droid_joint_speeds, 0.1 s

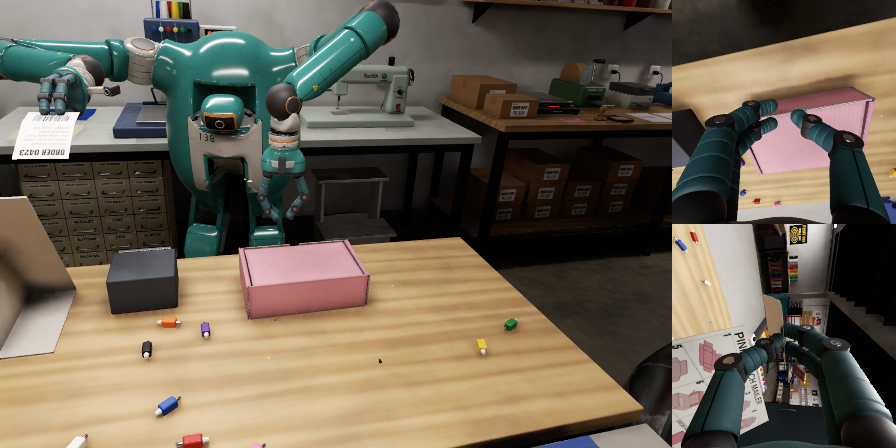R joints 78 72 -63 119 11 -53 85, 620 -185 366, 98 19 -11, 11 2 99, 0, tips 0 -7 144, 12 5 146, -12 5 146. L joints 118 56 -119 100 113 -58 -36, 469 180 136, 2 0 -100, 0 100 0, 14, tips 0 16 145, 12 -15 146, -12 -14 146. Torso joints 486. Base. Camera 1428 247 564, -90 5 -43, 3 100 5

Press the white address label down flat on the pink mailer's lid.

[-0.01, 0.02, 0.01, 0.01, 0.00, 0.01, 0.01, 1.00, 0.000, 0.000, 0.000, 0.000, 0.000, 0.000, 0.000, 0.000, 0.000, 0.01, -0.01, 0.00, 0.01, 0.00, 0.00, 0.02, 0.89, 0.000, 0.000, 0.000, 0.000, 0.000, 0.000, 0.000, 0.000, 0.000, 0.000, -0.007, 0.157, 0.28]
